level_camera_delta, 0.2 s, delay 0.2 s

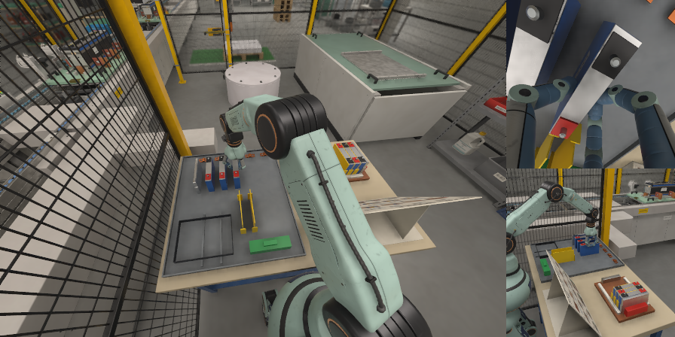R -76 618 521, 0 100 0, 99 0 14, 18, tips 0 -26 146, 5 11 141, -7 11 141. Base. Camera 705, 0 77 64, 100 0 0

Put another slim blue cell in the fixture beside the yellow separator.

R499495500500500500485t500535479i497473490m506475489 B500500500
